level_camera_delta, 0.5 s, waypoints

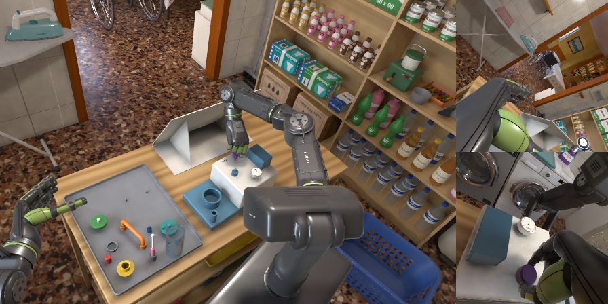R 171 895 884, 0 100 0, 38 0 -93, 16, tips 15 25 124, 15 66 125, 7 45 62, -11 43 56, -22 42 51. L -260 628 448, 60 0 80, 78 -25 -58, 96, tips 15 12 123, 21 -106 124, 4 -106 125, -13 -107 122, -28 -104 102. Base. Camera 1060, 11 71 70, 99 -15 0

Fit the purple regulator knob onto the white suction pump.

R499507496500500500485t501517495i502483495m500499501r501499500l501500500 L500500500500500500500 B500500500
